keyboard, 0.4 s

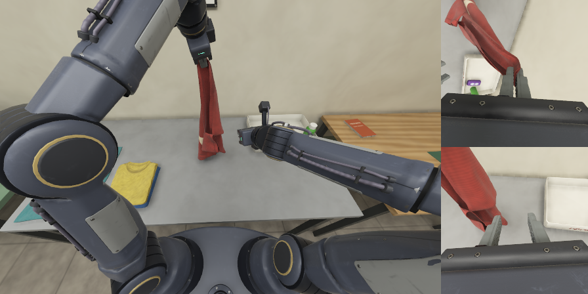R 98 393 410, -19 58 79, 97 -1 24, 44. L -54 177 490, 6 81 58, -29 -54 79, 3. Base. Head 0 50. Camera 710, 0 77 64, 100 0 0

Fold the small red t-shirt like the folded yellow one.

R> a2 r2 s7 k2 q4 L> a24 f3 s9 e7 j13 z3
